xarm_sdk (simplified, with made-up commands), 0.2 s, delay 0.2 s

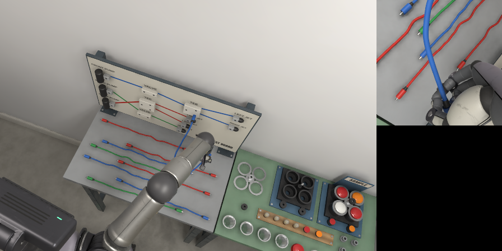R 491 -464 158, -11 -65 -76, 29 71 -64, 0, tips 14 35 89, 16 42 91, 6 37 52, -8 36 47. Base. Camera 4 -310 1443, 45 -3 -89, 15 -98 11
arm.set_servo_cartesian([491.2, -463.7, 158.1, -139.5, 6.4, 162.9])
arm.set_gripper_position(0)
arm.move_thumb(13.5, 34.7, 89.5)
arm.move_index(16.3, 41.7, 91.1)
arm.move_middle(5.6, 37.5, 52.3)
arm.move_ring(-8.3, 35.9, 47.1)
base.move(0.0, 0.0, 0.0)

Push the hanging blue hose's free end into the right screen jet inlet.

arm.set_servo_cartesian([489.6, -439.1, 84.6, -166.4, 3.7, 140.0])
arm.set_gripper_position(2)
arm.move_thumb(16.7, 47.3, 81.9)
arm.move_index(19.2, 28.8, 81.2)
arm.move_middle(5.5, 37.5, 52.3)
arm.move_ring(-8.3, 35.9, 47.0)
base.move(-0.2, 0.0, 0.0)
